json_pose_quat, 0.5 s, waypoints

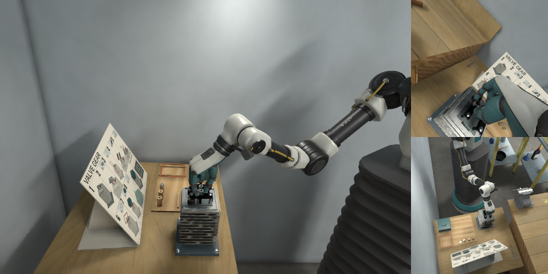R 605 -359 214, 0 -1 -100, 96 -26 1, 7, tips 10 31 125, 21 62 126, 7 45 70, -10 41 62, -22 41 55. Base. Camera 975 153 698, -53 -73 -43, -83 55 8
{"arm": {"position": [0.605, -0.359, 0.214], "rotation": [0.006, 0.795, 0.606, -0.002], "gripper": 0.007, "thumb": [0.010, 0.031, 0.125], "index": [0.021, 0.062, 0.126], "middle": [0.007, 0.045, 0.070], "ring": [-0.010, 0.041, 0.062], "little": [-0.022, 0.041, 0.055]}, "base": [0.000, 0.000, 0.000]}

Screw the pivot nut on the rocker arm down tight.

{"arm": {"gripper": 0.000, "thumb": [0.014, 0.049, 0.123], "index": [0.021, 0.043, 0.122], "middle": [0.006, 0.045, 0.070], "ring": [-0.010, 0.041, 0.061], "little": [-0.021, 0.041, 0.055]}}
